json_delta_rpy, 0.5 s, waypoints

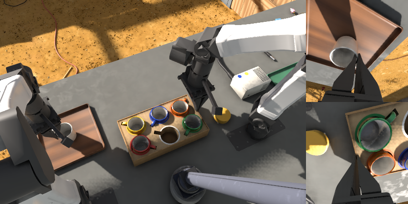R 197 -143 55, -1 10 -100, 2 100 10, 2. L 292 301 56, 11 3 -99, -26 96 0, 4. Camera -108 152 714, 50 -22 -84, -42 -91 -1

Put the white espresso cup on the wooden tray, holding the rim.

{"right": {"position": {"x": 0.6, "y": -4.3, "z": 9.3}, "rotation": {"roll": -1.4, "pitch": -0.3, "yaw": 0.2}, "grip": 0.30}, "left": {"position": {"x": 0.4, "y": -0.6, "z": 7.7}, "rotation": {"roll": -0.3, "pitch": -0.1, "yaw": -0.3}, "grip": 0.49}}
